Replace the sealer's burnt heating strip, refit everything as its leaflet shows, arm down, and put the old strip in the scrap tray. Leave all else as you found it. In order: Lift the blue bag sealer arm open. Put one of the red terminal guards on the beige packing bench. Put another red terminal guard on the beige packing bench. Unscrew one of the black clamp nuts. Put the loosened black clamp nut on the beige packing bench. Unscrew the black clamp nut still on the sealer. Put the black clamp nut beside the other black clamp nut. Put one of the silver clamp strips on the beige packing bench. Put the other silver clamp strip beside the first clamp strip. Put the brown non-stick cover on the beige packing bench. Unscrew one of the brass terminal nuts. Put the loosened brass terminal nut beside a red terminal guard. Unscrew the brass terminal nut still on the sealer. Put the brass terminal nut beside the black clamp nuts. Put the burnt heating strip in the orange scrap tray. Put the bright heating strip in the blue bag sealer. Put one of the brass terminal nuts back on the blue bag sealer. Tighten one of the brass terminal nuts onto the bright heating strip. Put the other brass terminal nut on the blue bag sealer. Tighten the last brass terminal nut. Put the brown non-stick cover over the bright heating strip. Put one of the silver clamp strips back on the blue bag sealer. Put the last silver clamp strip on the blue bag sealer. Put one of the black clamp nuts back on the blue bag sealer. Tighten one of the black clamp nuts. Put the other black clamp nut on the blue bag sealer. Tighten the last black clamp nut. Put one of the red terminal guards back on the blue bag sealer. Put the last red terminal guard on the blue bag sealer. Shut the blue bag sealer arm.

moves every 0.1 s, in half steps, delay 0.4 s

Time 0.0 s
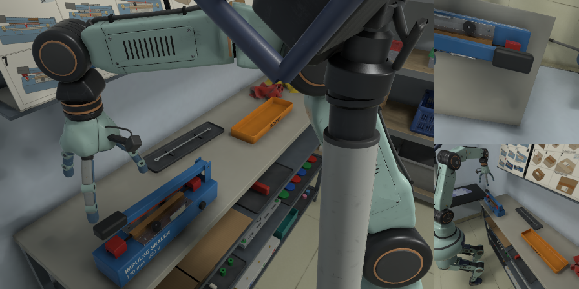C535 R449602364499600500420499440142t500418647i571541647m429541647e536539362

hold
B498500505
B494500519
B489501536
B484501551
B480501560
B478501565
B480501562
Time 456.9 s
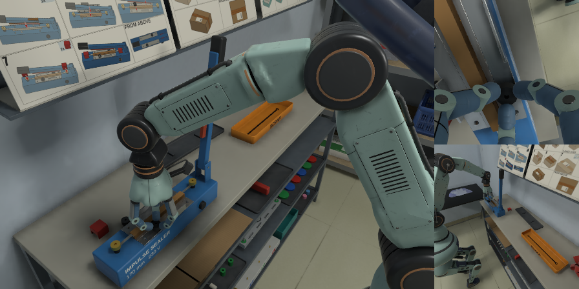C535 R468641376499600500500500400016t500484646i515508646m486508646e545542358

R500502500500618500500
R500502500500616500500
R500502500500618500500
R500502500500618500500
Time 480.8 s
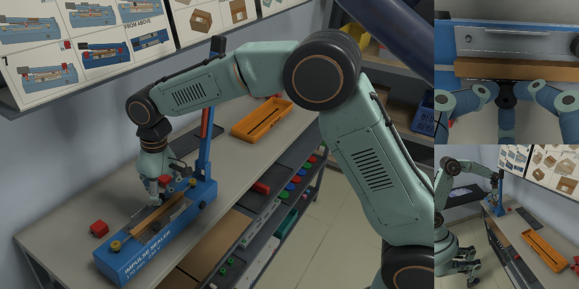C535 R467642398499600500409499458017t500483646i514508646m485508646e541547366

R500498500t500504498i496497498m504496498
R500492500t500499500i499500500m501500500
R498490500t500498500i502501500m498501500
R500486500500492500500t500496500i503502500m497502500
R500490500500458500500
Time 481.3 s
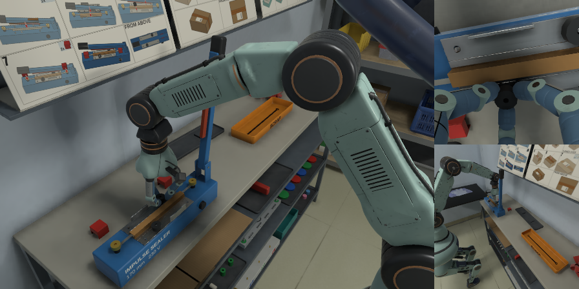C535 R467642398499600500403499474017t500483646i514508646m486509646e541547366

R500498500500422500500m498501500
R500500500500404500500i502501500
R500500500500400500500m499500500
R500500500500400500500i501501500
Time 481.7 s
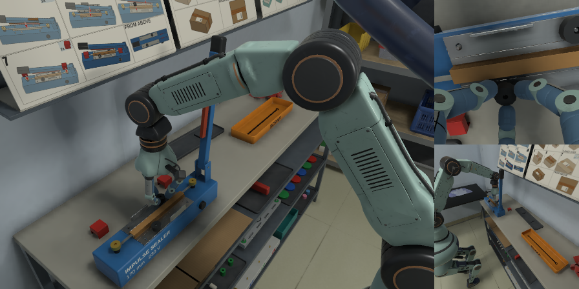C535 R467641398499600500404499472021t500481647i516509646m484510646e541546365

R500500500500400500500
R500500500500402500500
R500500500500400500500
R500500498500400500500
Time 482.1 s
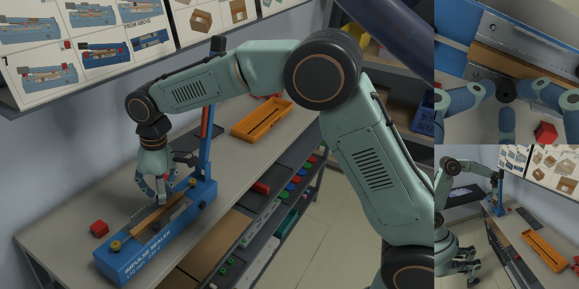C535 R467640398499600500441500419026t500479647i518510646m482511646e541546365

R500500498500400500500
R500500500500400500500
R500500500500408500500
R500500500500444502500
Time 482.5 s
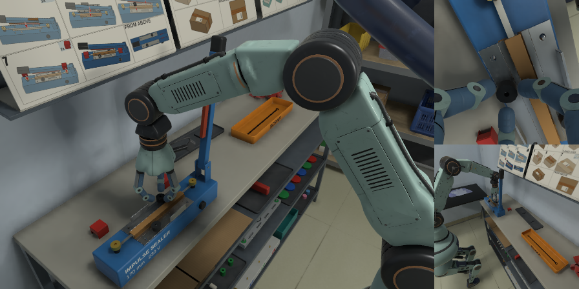C535 R467640398499600500513500401027t500479647i519511647m482511646e541546365

R500500500500480502500
hold
hold
R500504500t500505500i496497500m504498500
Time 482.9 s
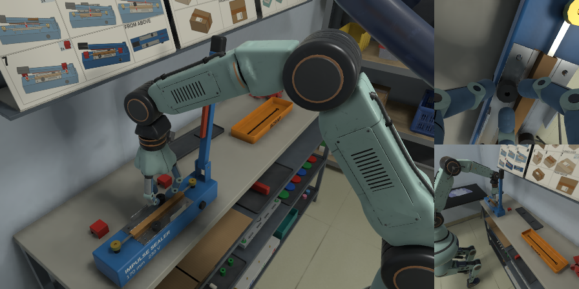C535 R467640398500600500576500435027t500479647i519511647m482511646e541546365

R502506502
Rt500505500i496497500
R500502500t500501500i499500500m501500500
Rt500505497i493496496m507496496
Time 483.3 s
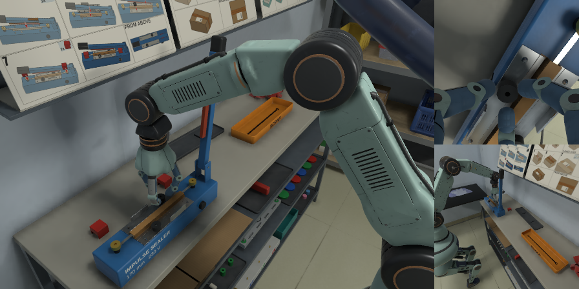C535 R467640398499600500581501442027t500479647i519511647m482511646e541546365

R500502500500508500500t500511494i486492492m514492492
R500500500500550500500t500510495m512492493
R500500500500594498500i488493493m511493494
R500500500500614498500i488494494m510494495
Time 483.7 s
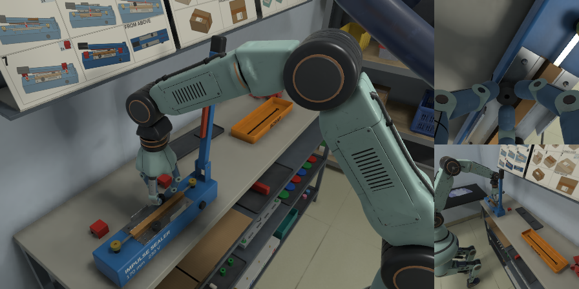C535 R467641398499600500581501442020t500483647i516509647m484509647e541546365

R500502500500616500500t500504498i494497497m504498498
R500502500500618500500t500503499i495498498m503499499
R500502500500618500500
R500502500500618500500
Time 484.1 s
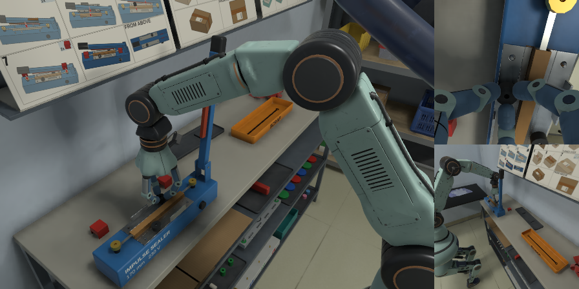C535 R467641398499600500546500411015t500484645i514507646m487507645e541546365

R500500498500616500500
R500502498500618500500
R500502500498616500500
R500500500498618500500
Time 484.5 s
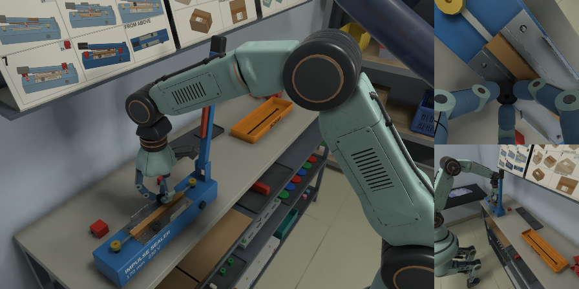C535 R467641398499600500460500408017t500483646i515508646m486508645e541546366

R500502498500620500500
R500502498500618500500
R500502498500618500500
R498502500500618500500
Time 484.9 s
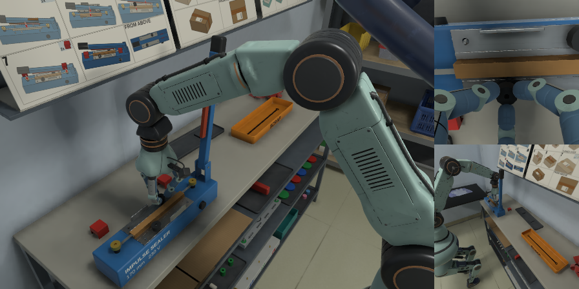C535 R467641399499600500404499473017t500483646i515508646m486508645e541546366

R498500500498618500500
R498502500498618500500
R498502500500618500500t500504498m503497498
R498502500500618500500
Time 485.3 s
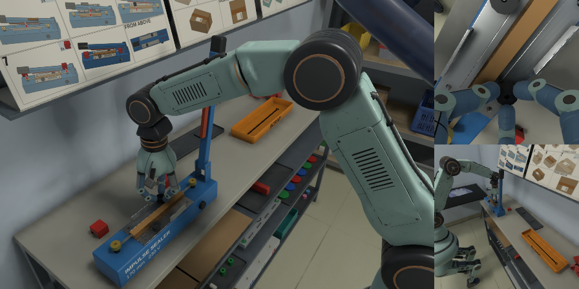C535 R467641398499600501418499558017t500484646i515508646m486508645e541546365

R498502500500618500500
R500502500500616500500
R500502500500618500500
R500500500500618500500
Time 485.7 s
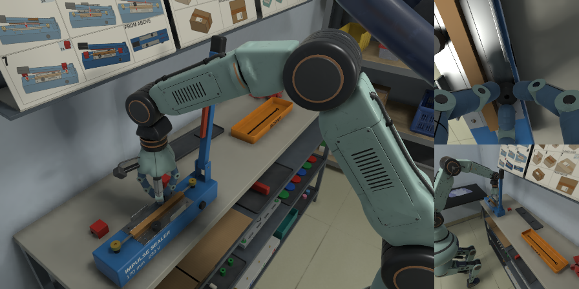C535 R467641398499600500494500600017t500484646i514508646m486508645e541546366

R500502500500616500500
R500502500500616500500
R500500500500610498500
R500502500500570498500
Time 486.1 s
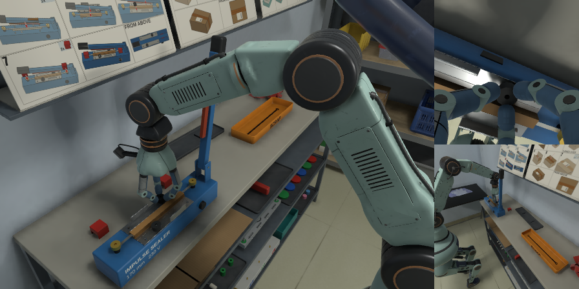C535 R467641398499600500574501568017t500484646i514508646m486508645e541546366

R500502500
hold
hold
R500500500500500500500t500503499i496498498m502499500
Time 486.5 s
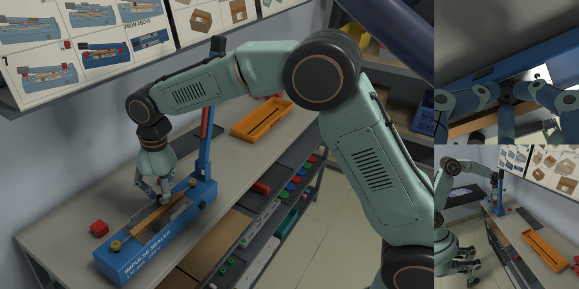C535 R467641398500600500600500493016t500484646i515508646m486508645e541546366

R500498500t500501500i499499500m501500500
R500496500t500499500i501501500m499501500
R500494500500492500500t500497500i503502500m497501500
R500496500500450500500
R500500500500406500500t500497500i503502500m498501500
R500500500500386500500t500497501m498502501
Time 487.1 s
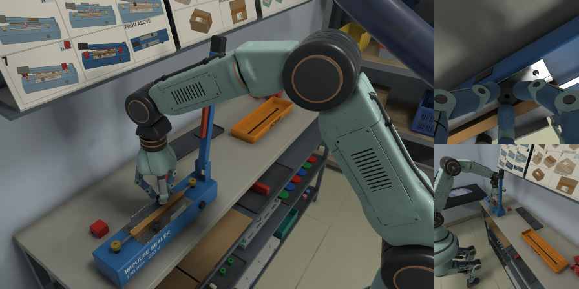C535 R467641398500600500599500488017t500484646i515508646m486508645e541546366

R500500500500384502500
R500500500500382502500
R500500500500382500500t500499500m499501501
R500500500500382500500
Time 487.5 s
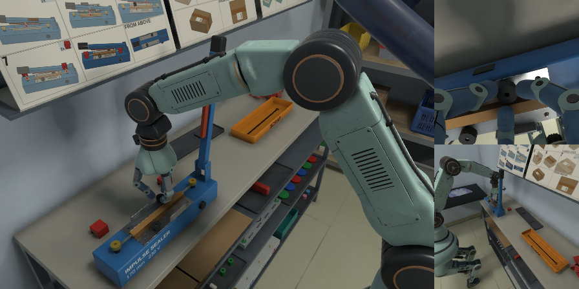C535 R467640398500600500597500525023t500481646i517510646m483509645e541546365

R500500500500384500500i501501501
R500500500500382500500
R500500500500382500500
R500500500500382500500
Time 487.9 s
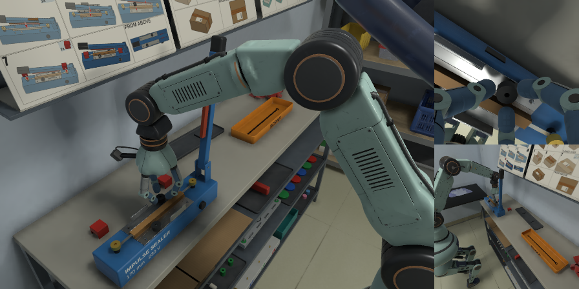C535 R467640398499600500542500591026t500479647i518510646m482510646e541546365

R500500500500382500500
R500500500500382500500
R500500500500382500500
R500500500500384500500
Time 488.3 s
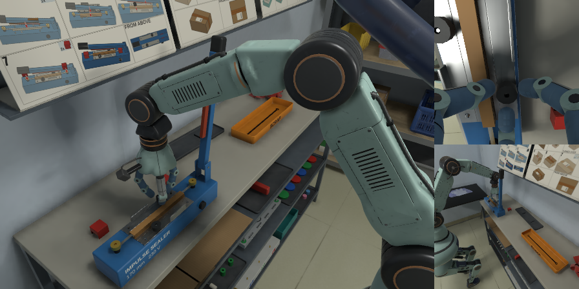C535 R467640398499600500456499590028t500478646i519511647m481511647e541546365

R500500500500384500500
R500500500500382500500
R500500500500380500500
R500500500500384500500
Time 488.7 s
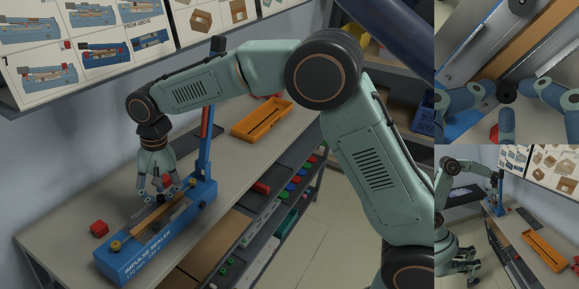C535 R467640398499600500403499522028t500478646i519511647m481511647e541546365

R500500500500384500500
R500500500500382500500
R500500500500382500500
R500500500500384500500
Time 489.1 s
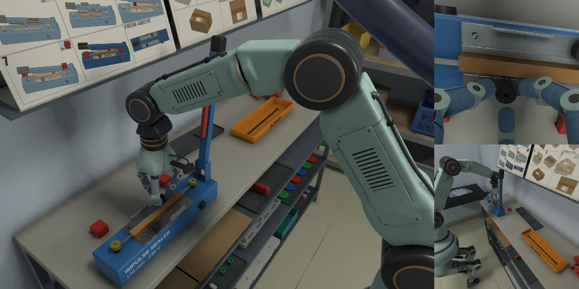C535 R467640398499600500421499438028t500478646i519511647m481511647e541546365

R500500500500382500500
R500500500500382502500
R500500500500392502500
R500500500500432500500
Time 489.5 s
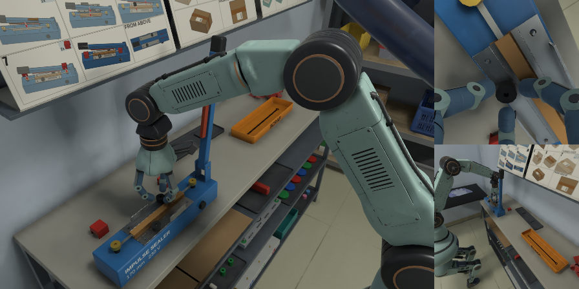C535 R467640398499600500498500400028t500478646i519511647m481511647e541546365

R500500500500476500500
hold
hold
R500504500t500505500i495497500m505497500
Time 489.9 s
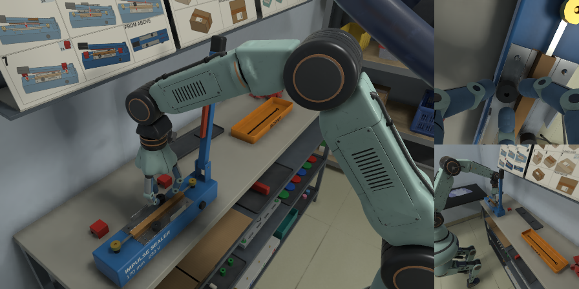C535 R467640398499600500575500433028t500478646i519511647m481511647e541546365

R500508500
Rt500505500i495497500
Rt500501500i497498499m503499499
Rt500506497i491494495m509495495
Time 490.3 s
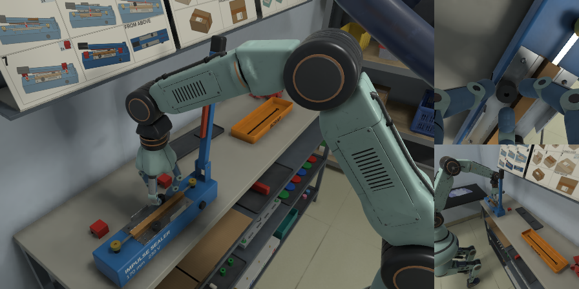C535 R467640398499600500581501442028t500478646i519511647m481511647e541546366

R498500500500508500500t500512494i484491490m516491490
R498500500500548500500t500515492i481489488m519489488
R500500500500592500500m517489489
R500500500500614500500t500512494i483490490m515489491
R500504500500618498500t500506497i489494494m506493496
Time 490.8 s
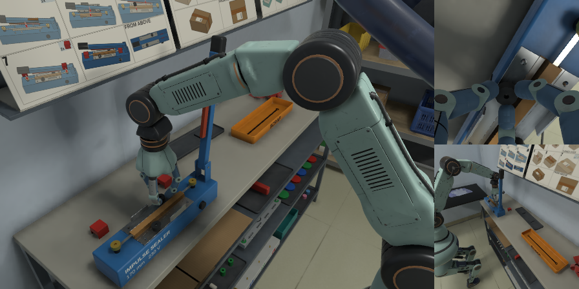C535 R467641398499600500581500442018t500483647i515509647m485509647e541546366

R498504502500618498500m509494495
R500504502500618500500t500505498i489494494m510493494
R500504502500618500500i488493493m511493493
R500504502500618498500t500507497m512492493
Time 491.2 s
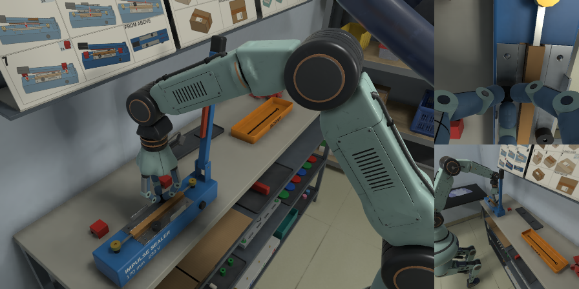C535 R467641398499600500536500407009t500489643i511507645m489507644e541546365

R500506502500616498500i486492492m513491492
R502506500500618500500t500508496i485491491m514491491
R502506500500618500500
R502506500498616500500
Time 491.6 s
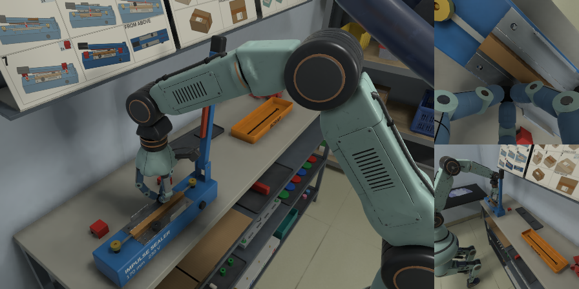C535 R467641398499600500450500414009t500488644i511507645m489507645e541546365

R502506500498618500500
R502506500500618500500
R502506498500616498500
R502506498498618498500
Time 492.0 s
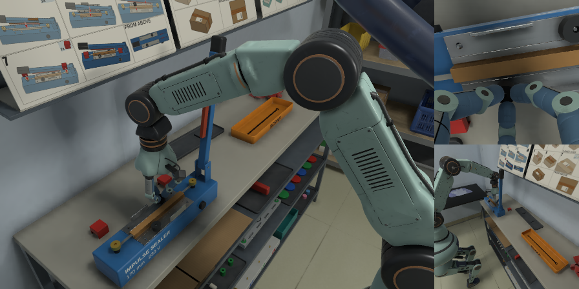C535 R467641398499600501401499484009t500488644i511507645m489507645e541546365

R500506498498620500500
R500506498500618500500
R500506496500616500500
R500506496500618500500
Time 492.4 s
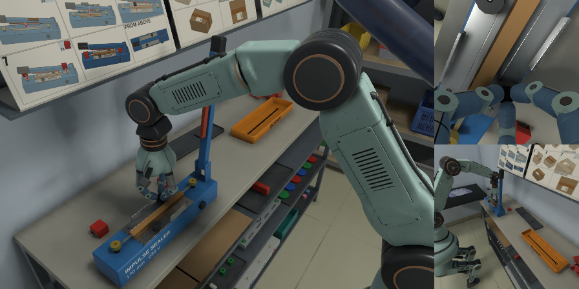C535 R467641399499600501425499566009t500488644i511507645m489507645e541546365

R498506496500618500500
R498506498498618500500
R498506498498618500500
R496506498500618500500
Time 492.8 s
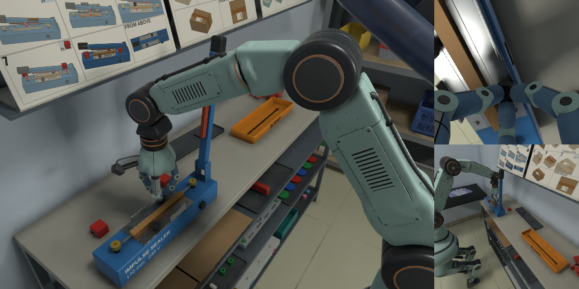C535 R467641399499600501505499600009t500488644i511507645m489507645e541546366

R496506498500616500500
R496506498500608500500
R496506500500568500500
R496506500500524500500
